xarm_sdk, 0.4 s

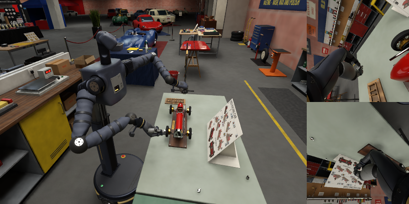R 518 -151 199, 97 23 0, -6 26 -96, 0, tips 14 39 124, 18 50 125, 6 43 71, -10 40 63, -21 39 57. L 509 478 183, 10 48 -87, -93 -26 -24, 4, tips 15 -34 125, 16 -60 126, 6 -45 64, -10 -42 58, -22 -41 52. Base. Camera 793 -934 892, -34 80 -49, 92 38 -3
right.set_servo_cartesian([518.4, -151.1, 198.8, -90.0, 15.2, -76.5])
right.set_gripper_position(0)
right.move_thumb(14.1, 38.8, 124.3)
right.move_index(18.5, 49.8, 125.2)
right.move_middle(6.3, 43.2, 71.1)
right.move_ring(-9.8, 40.5, 63.4)
right.move_little(-21.0, 39.3, 57.2)
left.set_servo_cartesian([508.7, 477.8, 183.0, -164.4, 24.8, -67.7])
left.set_gripper_position(34)
left.move_thumb(15.2, -33.7, 124.5)
left.move_index(15.5, -60.2, 125.5)
left.move_middle(6.5, -44.9, 64.3)
left.move_ring(-9.7, -41.8, 57.8)
left.move_little(-21.7, -40.9, 52.5)
base.move(0.0, 0.0, 0.0)

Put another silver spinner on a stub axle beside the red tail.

right.move_thumb(15.0, 42.5, 123.4)
right.move_index(18.1, 51.8, 125.2)
right.move_middle(6.3, 43.2, 71.0)
right.move_ring(-9.9, 40.5, 63.4)
right.move_little(-21.4, 39.3, 57.5)
left.set_servo_cartesian([486.0, 472.6, 175.3, -168.0, 44.8, -85.6])
left.set_gripper_position(0)
left.move_thumb(16.0, -40.8, 122.6)
left.move_index(16.5, -53.1, 123.5)
left.move_middle(6.4, -44.8, 64.2)
left.move_ring(-10.1, -41.2, 57.9)
left.move_little(-21.1, -40.1, 53.2)
